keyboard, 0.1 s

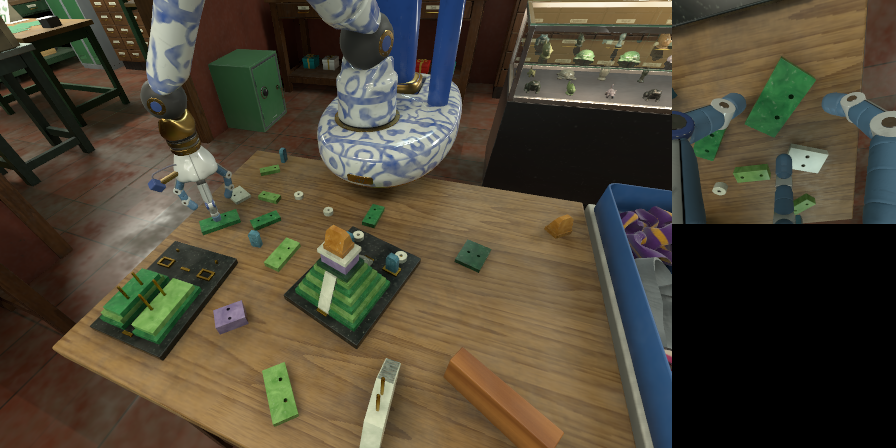R -324 462 574, 1 100 0, -44 0 90, 77, tips 0 -46 147, 40 23 146, -40 23 146. Base. Camera 1318, -5 69 72, 100 7 0

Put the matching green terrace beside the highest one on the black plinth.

-
